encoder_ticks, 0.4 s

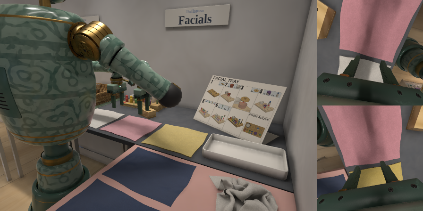R joints 36 47 -47 125 105 -134 18, 355 -227 119, 0 -1 -100, 100 1 0, 54. L joints 72 5 -89 98 104 -113 40, 357 -50 122, 0 0 -100, -100 -1 0, 55. Torso joints 375. Base. Camera -417 -749 448, 83 47 -31, 49 -87 1
2462,2578,1516,3470,3248,529,2250,54,2865,2102,1037,3158,3229,764,2500,55,375,0,0,2048

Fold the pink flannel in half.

2436,2568,1525,3455,3209,546,2219,54,2845,2101,1033,3142,3201,777,2481,55,375,0,0,2048
